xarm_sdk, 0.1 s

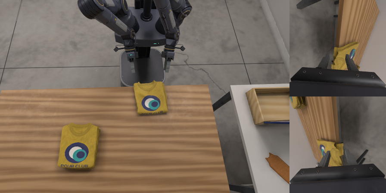R 398 -115 868, 73 12 -68, -68 0 -73, 48. L 400 104 869, 73 -12 -68, 68 0 73, 50. Base. Camera 988 -138 1892, -36 8 -93, 6 100 6
right.set_servo_cartesian([398.2, -114.6, 867.8, -132.7, 4.7, -85.3])
right.set_gripper_position(372)
left.set_servo_cartesian([399.6, 103.9, 868.5, 132.8, 4.7, 84.9])
left.set_gripper_position(389)
base.move(0.0, 0.0, 0.0)

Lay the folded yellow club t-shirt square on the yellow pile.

right.set_servo_cartesian([402.0, -111.6, 856.4, -127.7, 3.9, -84.9])
right.set_gripper_position(310)
left.set_servo_cartesian([402.3, 95.7, 858.4, 128.0, 4.2, 84.7])
left.set_gripper_position(311)
